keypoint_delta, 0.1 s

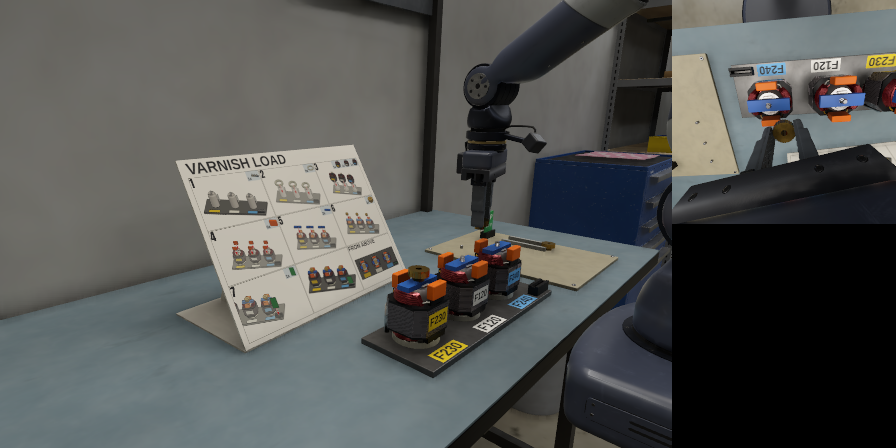R 257 186 780, 0 100 1, -55 1 -84, 29. Base. Camera 331, 0 25 97, 100 0 0

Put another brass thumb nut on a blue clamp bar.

R473497457488500492508499501 B500500500
